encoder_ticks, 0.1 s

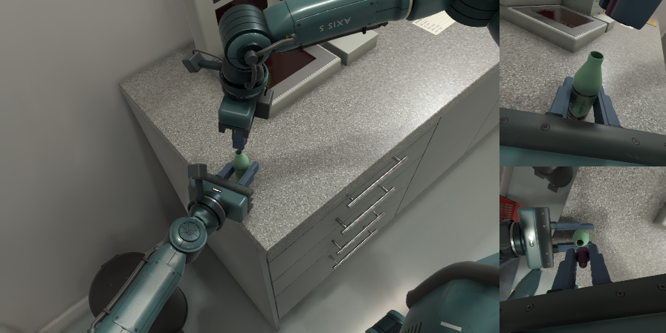R joints 108 17 -104 82 -75 76 -155, 522 -24 138, 13 10 -99, 62 -79 0, 19. L joints 67 37 -93 95 136 -4 113, 531 -25 37, 41 -87 -27, -91 -42 0, 29. Torso joints 409. Camera 158 174 628, 50 -28 -82, -62 -78 -11
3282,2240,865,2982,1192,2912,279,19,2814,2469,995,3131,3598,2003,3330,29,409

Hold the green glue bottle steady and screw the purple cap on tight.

3263,2241,860,2990,1175,2890,279,0,2814,2469,995,3131,3597,2003,3330,0,409
